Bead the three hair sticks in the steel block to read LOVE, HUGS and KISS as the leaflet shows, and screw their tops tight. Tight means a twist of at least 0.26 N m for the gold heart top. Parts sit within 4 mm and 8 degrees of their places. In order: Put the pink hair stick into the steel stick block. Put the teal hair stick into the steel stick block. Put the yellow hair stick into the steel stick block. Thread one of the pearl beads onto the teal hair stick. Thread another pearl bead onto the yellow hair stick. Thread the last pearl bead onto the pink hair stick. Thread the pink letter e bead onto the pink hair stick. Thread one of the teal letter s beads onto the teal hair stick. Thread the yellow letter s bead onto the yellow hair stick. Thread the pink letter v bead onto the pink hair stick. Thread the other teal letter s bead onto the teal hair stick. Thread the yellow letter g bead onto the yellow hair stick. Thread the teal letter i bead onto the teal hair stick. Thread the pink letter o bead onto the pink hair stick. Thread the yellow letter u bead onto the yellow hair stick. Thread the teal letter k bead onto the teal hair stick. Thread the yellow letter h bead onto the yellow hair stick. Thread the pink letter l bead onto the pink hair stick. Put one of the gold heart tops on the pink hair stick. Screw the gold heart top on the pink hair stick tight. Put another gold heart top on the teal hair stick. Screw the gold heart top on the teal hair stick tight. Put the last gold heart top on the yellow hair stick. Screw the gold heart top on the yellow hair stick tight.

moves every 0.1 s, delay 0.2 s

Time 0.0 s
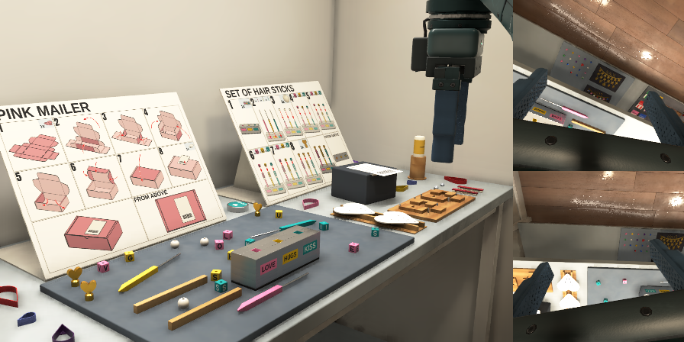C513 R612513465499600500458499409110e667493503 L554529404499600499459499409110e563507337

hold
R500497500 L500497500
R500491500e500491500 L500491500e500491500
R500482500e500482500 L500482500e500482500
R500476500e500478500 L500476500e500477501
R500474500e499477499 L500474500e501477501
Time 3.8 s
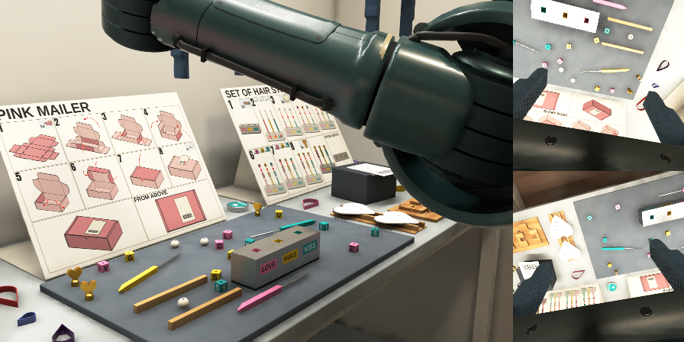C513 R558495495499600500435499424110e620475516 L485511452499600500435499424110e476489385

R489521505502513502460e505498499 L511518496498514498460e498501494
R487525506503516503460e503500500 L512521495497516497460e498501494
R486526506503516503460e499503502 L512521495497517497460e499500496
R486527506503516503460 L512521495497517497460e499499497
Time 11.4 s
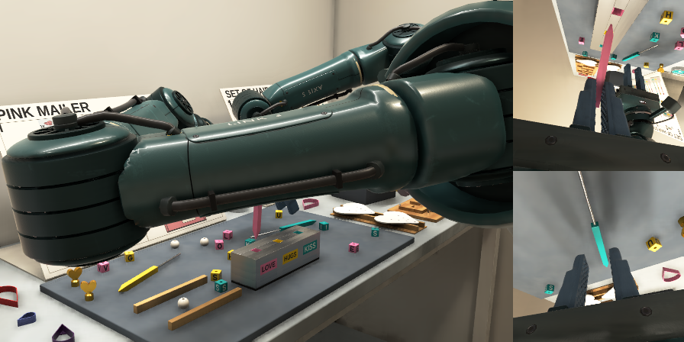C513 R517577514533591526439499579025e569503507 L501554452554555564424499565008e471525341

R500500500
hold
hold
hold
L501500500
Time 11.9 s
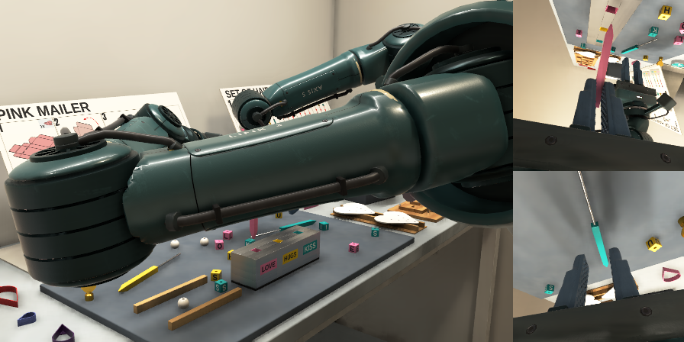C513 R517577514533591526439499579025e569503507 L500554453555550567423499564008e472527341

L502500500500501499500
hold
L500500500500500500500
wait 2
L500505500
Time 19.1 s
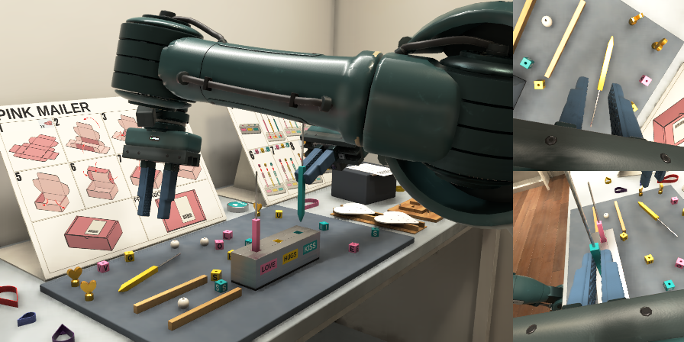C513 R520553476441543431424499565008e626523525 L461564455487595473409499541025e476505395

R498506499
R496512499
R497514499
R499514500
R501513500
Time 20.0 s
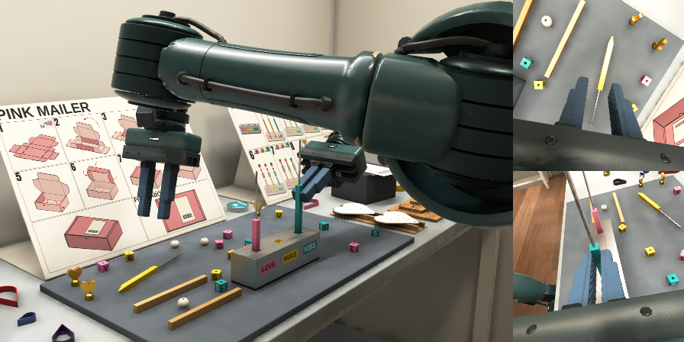C513 R519561475441543431424500565008e624527525 L461564455487596473409499541025e476505395

R500501500
hold
hold
R500502500
R500504500
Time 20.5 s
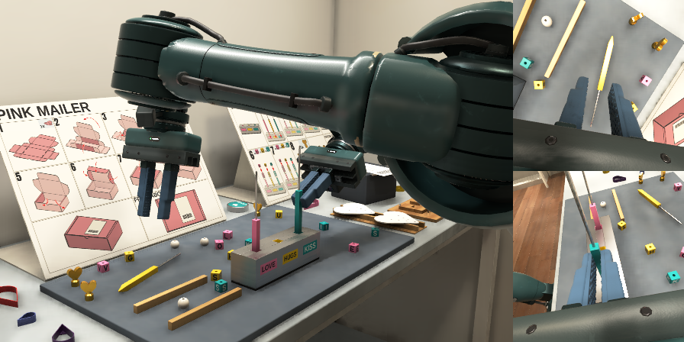C513 R519563475441543431424500565008e624528525 L461564455487596473409499541025e476505395

R500508500
R500512499
R500512499
R500510500
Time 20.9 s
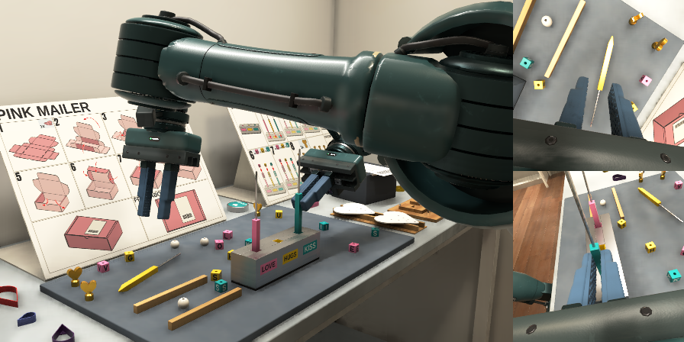C513 R519565475441543431424500565008e624529525 L461564455487596473409499541025e476505395

R500508500
R500505500500500501517
hold
L499500500
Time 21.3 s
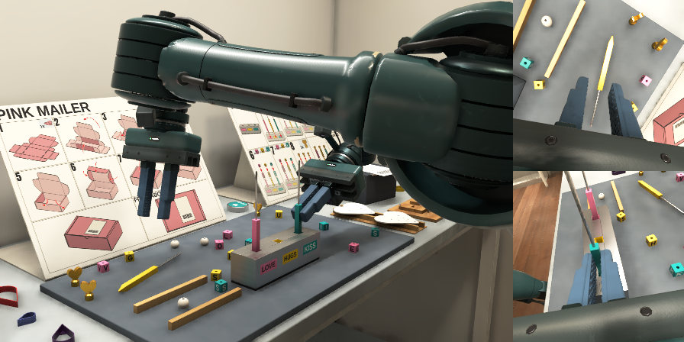C513 R519569475441543431424500565008e623531524 L461564455487596473409499541025e476505395

hold
hold
hold
R505497511502500498500 L499508503497500502500
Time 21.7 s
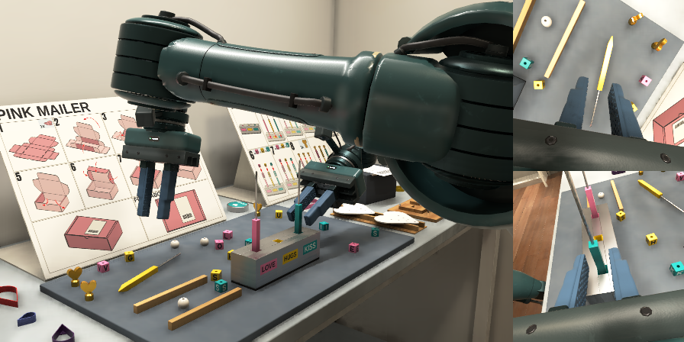C513 R519570475441542431424499565025e624532524 L461564455487596473409499541025e476505395

R508493521505500495500 L498516506493500503500
R501493522508500493500 L497523508490500504500
R492493517511500490500 L496525509490500505500
R487494514513500489500 L496523508491501505500
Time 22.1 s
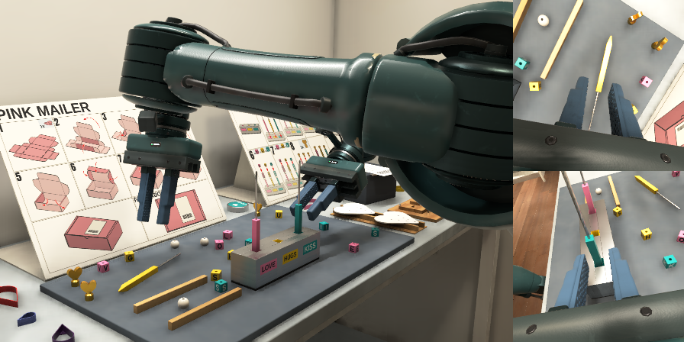C513 R521568480443547433424499565025e625529524 L461568456485594468409499541025e478507399

R486494513513500489500 L497518506492501504500
R486494512513500489500e471473501 L499510503
R485494511513500489500e470475499 L500503501499500501500e504499506
R486494510512500490500e473481497 Le501495502
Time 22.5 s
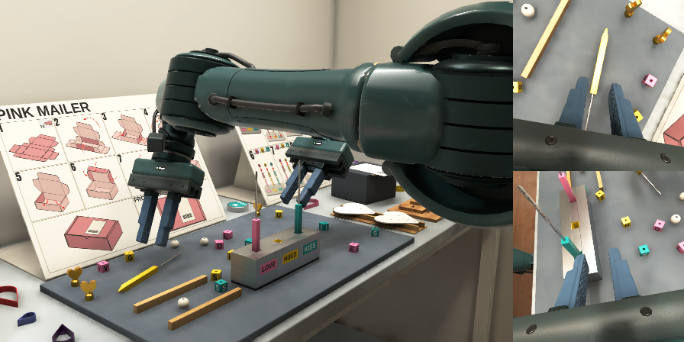C513 R516565487451566443424500565025e616520526 L459577459479587455409500541025e487515412

R488495509510500492500e477484496 L500499501
R493498505506500495500e487489497
hold
hold
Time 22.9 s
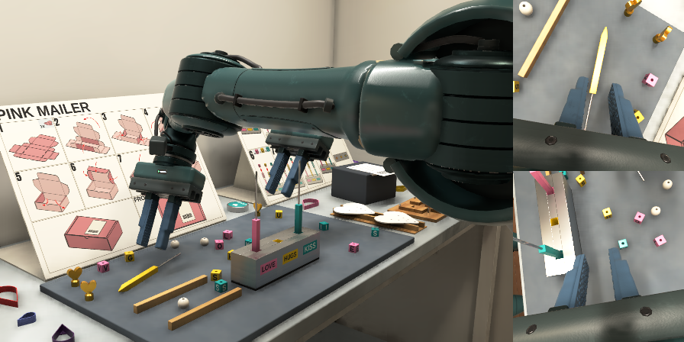C513 R510563491463582456424500565025e604510525 L459578460479586454409499541025e488514413

hold
L499505493
R500500500 L497510487
L497512491
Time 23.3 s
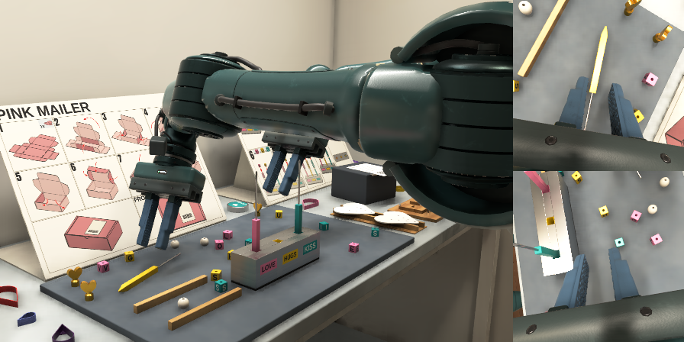C513 R509563491464583458424500565025e603509524 L459578460478586454409499541025e488515413

L499512498
L500512500
L500513500
L500511500
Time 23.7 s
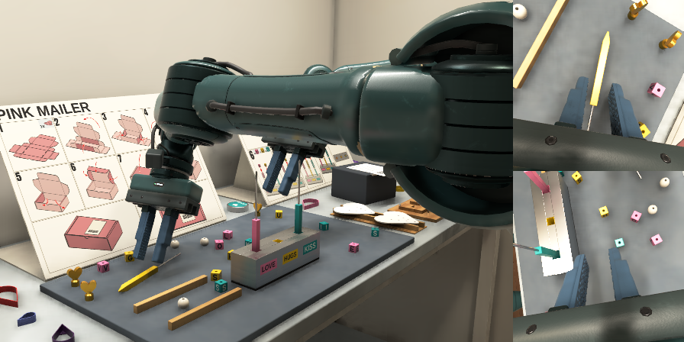C513 R509563491464583457424500565025e603509524 L458583456479586454409499542025e485516410

L500507500
L500503500
hold
L500501500500500499482
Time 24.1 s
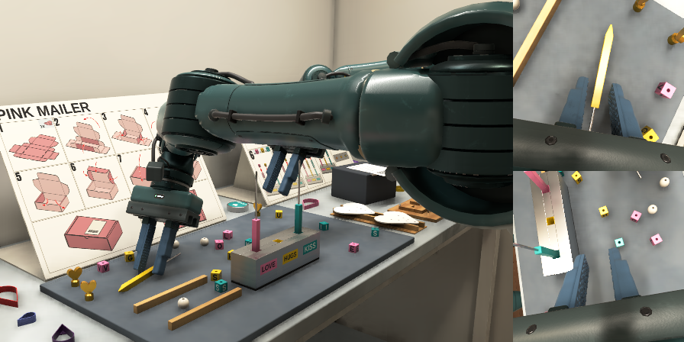C513 R509563491464583457424500565025e603509524 L458588456478586454409499542025e486519411

hold
hold
hold
hold
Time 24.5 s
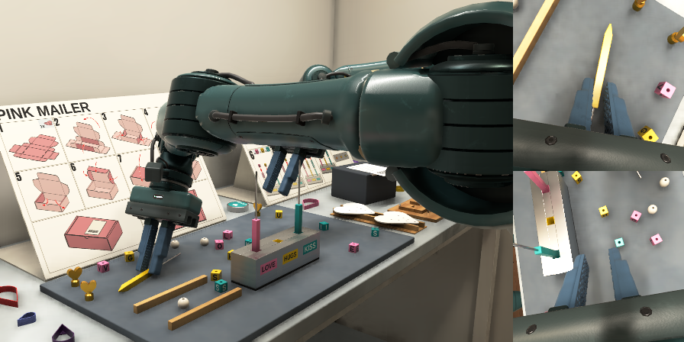C513 R509563491464583457424500565025e603509524 L458588457479587455409500542009e486519411

hold
L501501500500500500497
hold
hold
hold
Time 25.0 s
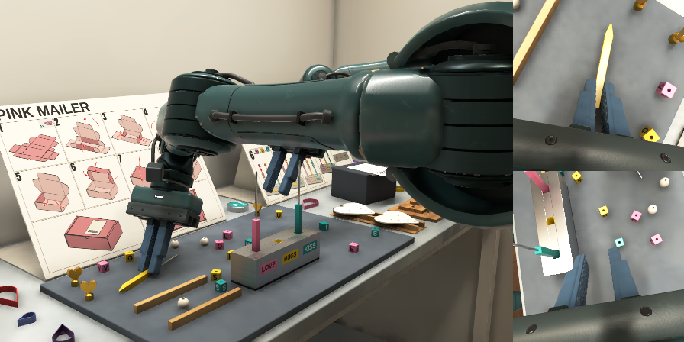C513 R509563491464583457424500565025e603509524 L458588456479586455409499542008e486519411

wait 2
L501487501504496498500
L502473502509492496500
Re500500500 L501463502512490496500e484475479
L502462502513489496500e485474479
L503463503513488496500
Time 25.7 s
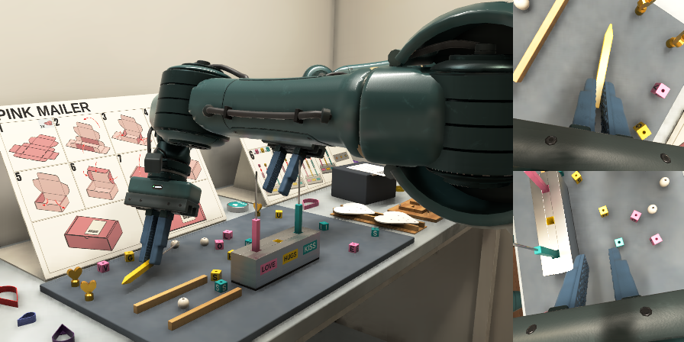C513 R509563491464583457424500565025e603509524 L459582457484590459407499536008e483516407

L505465503513488496500
L508468503514488497500
L511472503514488497500
L514476503514489498500
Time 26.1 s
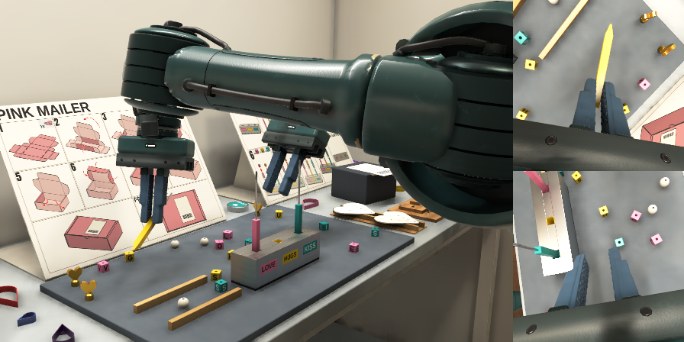C513 R509563491464583457424500565025e603510524 L460566458495597477402499519008e477506397

L516479503514489499500
L518482503513488499500
L520485503513488500500
L521487503514489501500
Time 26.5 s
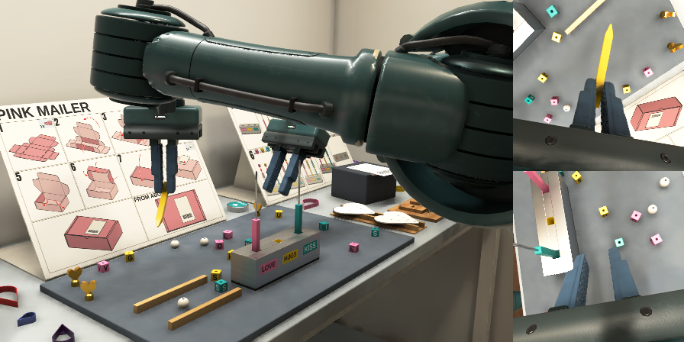C513 R509563491464583457424500565025e603509524 L466555460499600499400499501008e472502385

L522487503514489501500
L522489502513488502500e498493483
L523491502513488502500
L523492502513489503500
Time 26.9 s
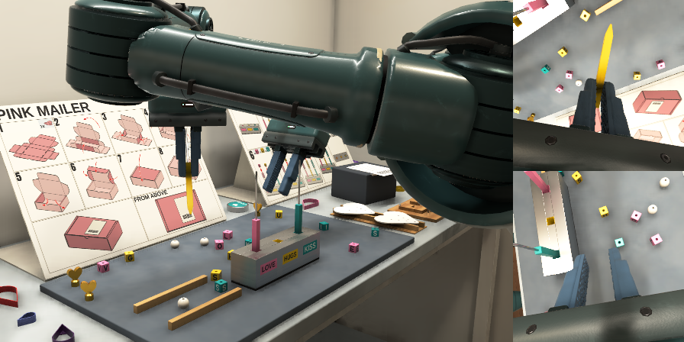C513 R509563491464583457424500565025e603509524 L475548461496598520401499483008e470501376

L522493502513489504500
L522494502513488504500
L522495502513488505500
L522496502512489506500
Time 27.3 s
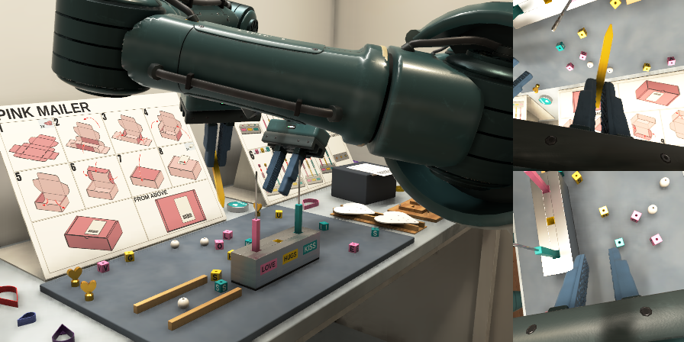C513 R509563491464583457424500565025e603510524 L485544462485591538406499466008e470498370

L523497502512489506500
L522498501512488507500
L521499500511488507500
L521503500511488508500
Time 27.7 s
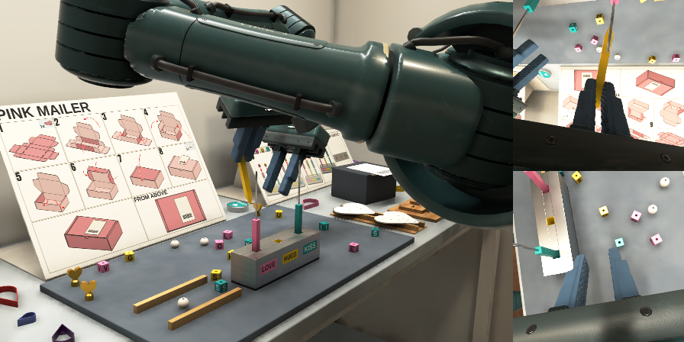C513 R509563491464583457424500565025e603510524 L496542463470580551413499450008e470496373

L519506500511488509500
L517512500510488509500
L515518500509489509500
L510525500508490509500
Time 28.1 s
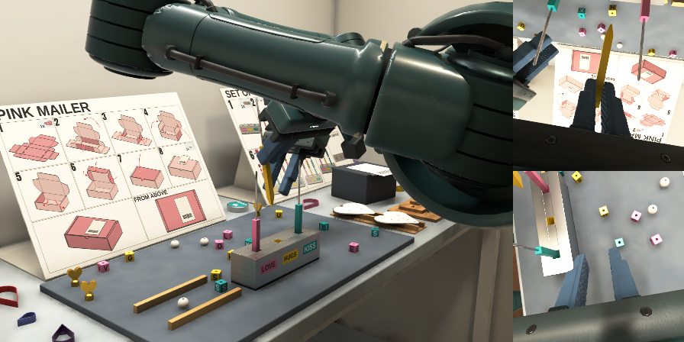C513 R509563491464583457424500565025e603510524 L505543464450566557424499435008e474496386

L505528499507492507500e516518532
L502518499504496504500
R500500500 L501506500
L500501500
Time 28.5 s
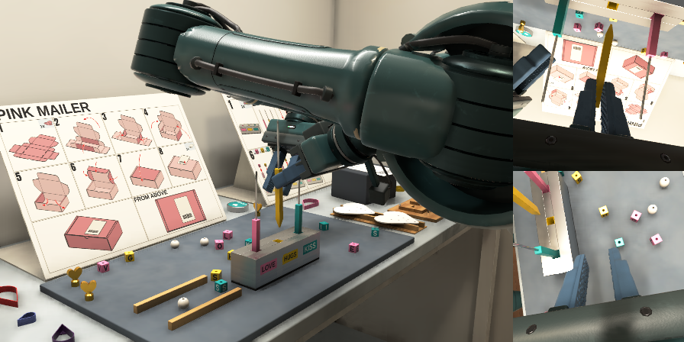C513 R509563491464583458424500565025e603509524 L510553464434551556435499424008e481502403

hold
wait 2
L499500500
hold
L499501500
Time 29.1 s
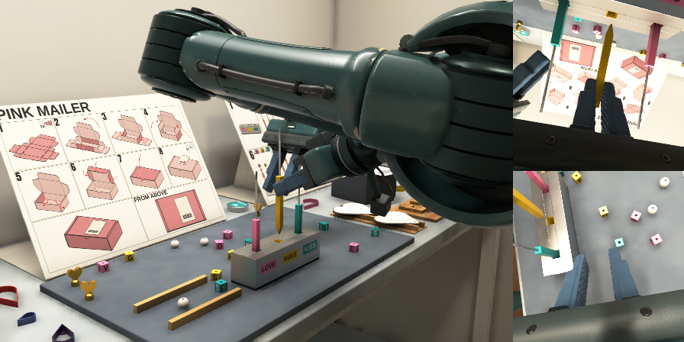C513 R509563491464583457424500565025e603509524 L510554463433550556435499424008e481503404

hold
hold
hold
L500503500501499500500
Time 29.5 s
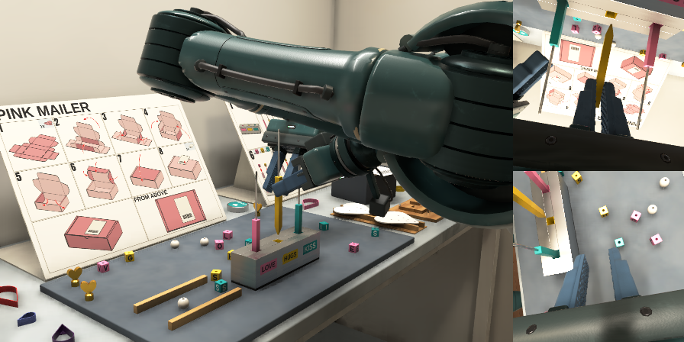C513 R509563491464583457424500565025e603509524 L510555463433550556435499424008e481503404

L500507501502499501500
L500510501
L500511500
L500512500
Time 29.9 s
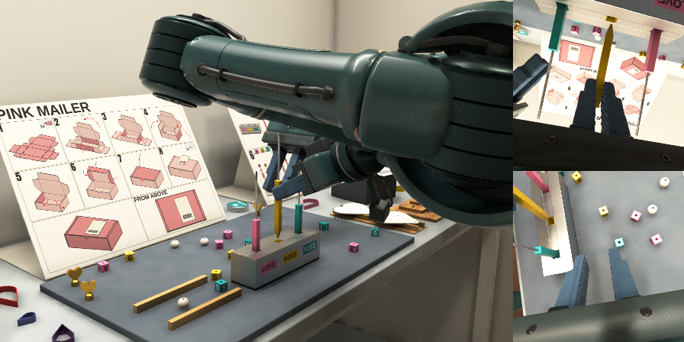C513 R509563491464583457424500565025e603509524 L510557464433548556436500423008e482504405

L500511500
L500509500
L500506500
L500503500
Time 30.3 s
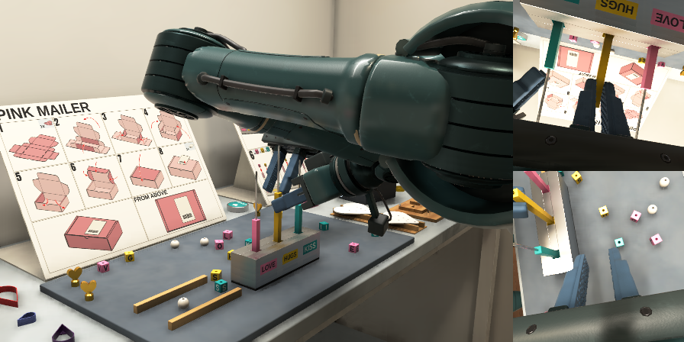C513 R509563491464583457424500565025e603509524 L510562464433548556436500423008e482508406

hold
hold
L500502500
L500505500
L500509499e501503502
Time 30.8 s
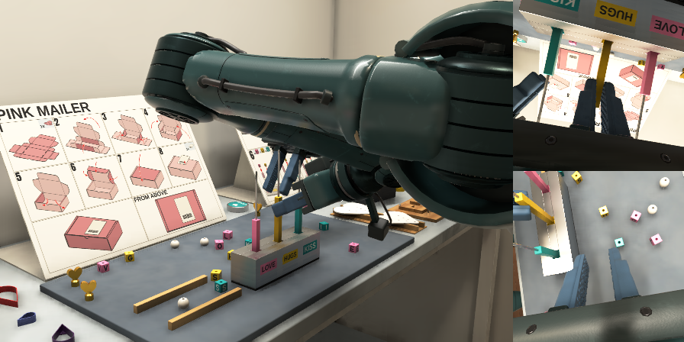C513 R509563491464583457424500565025e603509524 L510563464433548556436500423008e482509406

L500511499e502503503
L500512500
L500511500
L500507500
